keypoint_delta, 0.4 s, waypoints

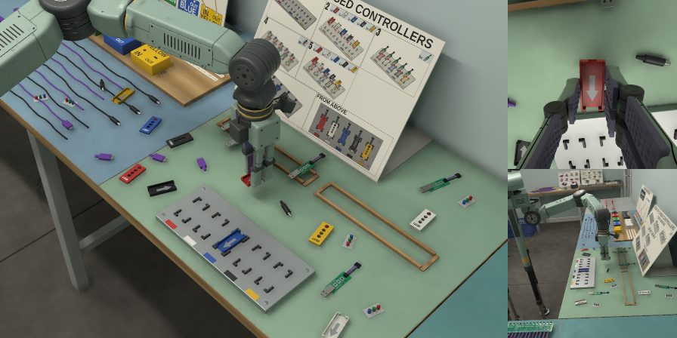R 2 944 980, 1 100 0, 59 0 -81, 23. Base. Camera 1006, 0 69 72, 100 0 0

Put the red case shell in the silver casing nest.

R415501458499500493497500506
